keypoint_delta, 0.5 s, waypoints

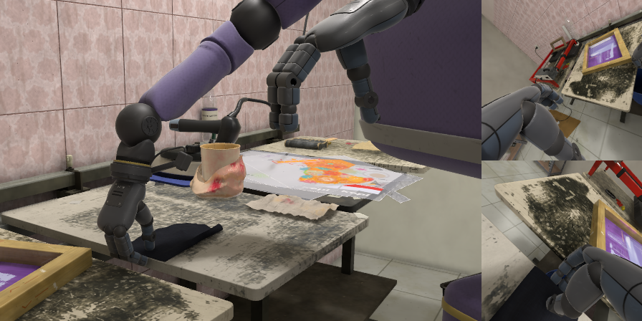R -161 295 758, 18 94 30, -48 35 -80, 16, tips 16 12 106, 26 43 107, 7 43 107. L 86 48 495, 0 100 0, 90 0 43, 83, tips 17 11 104, 26 -92 107, 7 -92 107. Camera 299, 0 19 98, 100 0 0

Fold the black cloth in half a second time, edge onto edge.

R502495501493505488507495512t502521497i500490495m500493498 L500500500
